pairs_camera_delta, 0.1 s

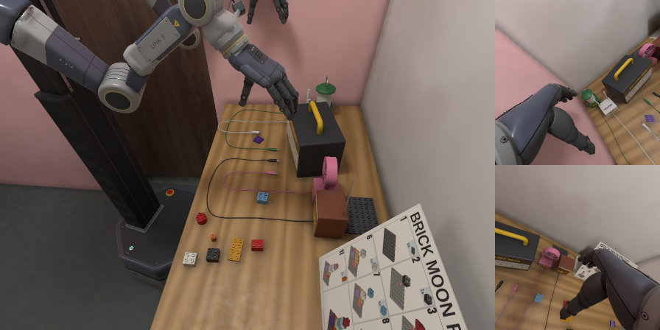R 44 -134 604, 6 70 71, 94 20 -28, 96, tips 15 -12 123, 21 106 124, 4 106 125, -13 107 122, -28 104 102. L 63 -485 897, 9 73 67, -96 -10 25, 96, tips 15 12 123, 21 -106 124, 4 -106 125, -13 -107 122, -28 -104 102. Base. Camera 693, -7 -69 -72

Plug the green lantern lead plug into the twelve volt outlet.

R: position x=-1 y=+3 z=-1 rotation rx=+0.2 ry=+0.0 rz=+0.0 | L: position x=-1 y=+2 z=-3 rotation rx=+0.2 ry=+0.0 rz=+0.0 | base forward=+7 left=-30 turn_left=+0.0
